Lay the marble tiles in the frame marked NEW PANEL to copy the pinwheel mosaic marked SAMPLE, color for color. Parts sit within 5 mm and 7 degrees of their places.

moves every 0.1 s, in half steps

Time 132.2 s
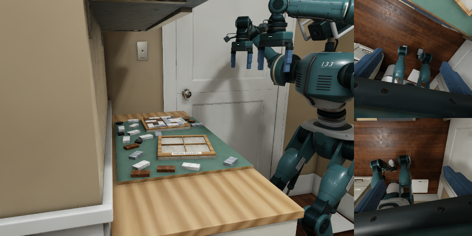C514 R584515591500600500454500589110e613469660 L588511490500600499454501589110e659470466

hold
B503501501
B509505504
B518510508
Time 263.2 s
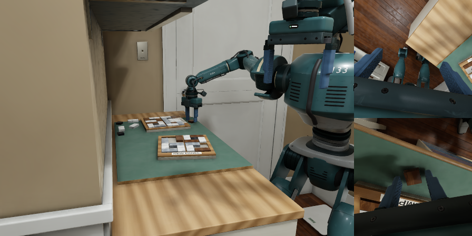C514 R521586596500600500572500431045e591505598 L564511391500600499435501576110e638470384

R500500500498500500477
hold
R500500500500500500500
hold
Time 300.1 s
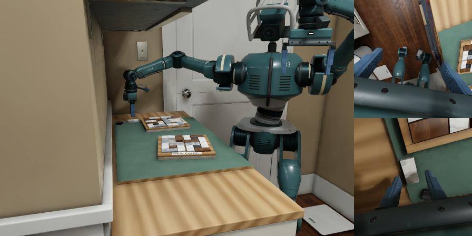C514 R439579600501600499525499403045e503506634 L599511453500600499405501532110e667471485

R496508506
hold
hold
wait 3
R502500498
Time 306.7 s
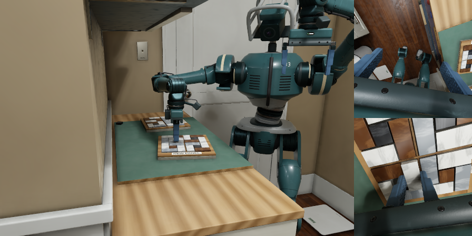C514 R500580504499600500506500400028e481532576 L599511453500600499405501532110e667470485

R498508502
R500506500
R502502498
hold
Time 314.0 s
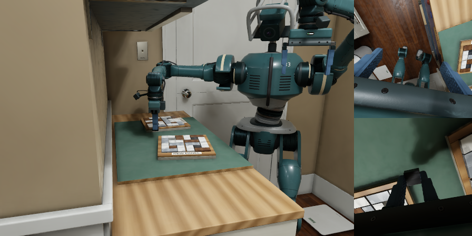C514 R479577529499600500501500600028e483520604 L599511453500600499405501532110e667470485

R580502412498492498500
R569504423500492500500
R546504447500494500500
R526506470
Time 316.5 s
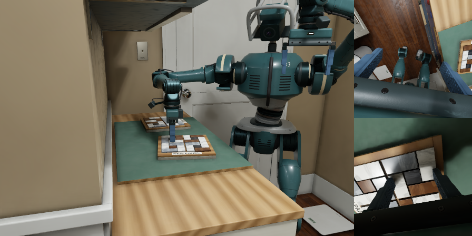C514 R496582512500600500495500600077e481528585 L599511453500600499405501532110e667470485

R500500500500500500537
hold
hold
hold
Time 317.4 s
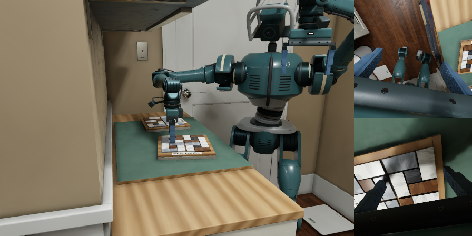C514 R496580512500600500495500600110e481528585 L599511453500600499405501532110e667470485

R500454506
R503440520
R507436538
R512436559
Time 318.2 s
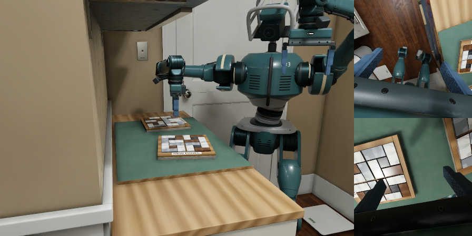C514 R500559534499600499495501600110e484518605 L599511453500600499405501532110e667470485

R506498528
R503500512
hold
hold
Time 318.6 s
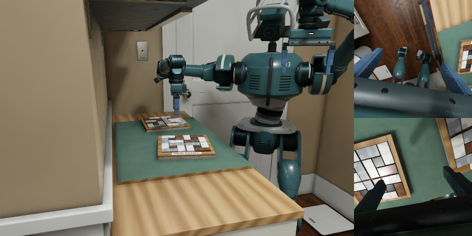C514 R500559536500600500495500600110e485517609 L599511453500600499405501532110e667470485

hold
hold
hold
hold
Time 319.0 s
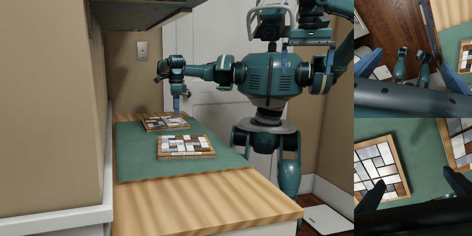C514 R500559536500600500495500600110e485517608 L599511453500600499405501532110e667470485

hold
hold
hold
hold
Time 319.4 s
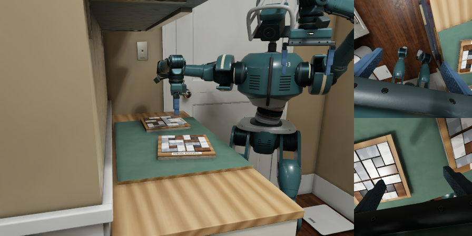C514 R500559536500600500495500600110e485517608 L599511453500600499405501532110e667470485

done
